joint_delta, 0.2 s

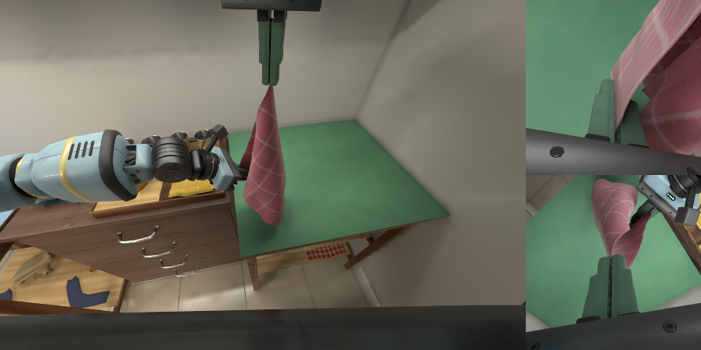R joints 146 9 -84 72 116 -109 -96, 476 -18 414, 0 0 -100, 26 97 0, 1. L joints 110 43 -96 114 69 -28 15, 519 22 147, 35 -74 -57, -90 -43 1, 2. Torso joints 410. Base. Camera 190 -1 513, 66 -1 -75, -2 -100 0

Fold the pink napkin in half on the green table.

R500500500500500500500499 L500500500500500500500512 B500500500
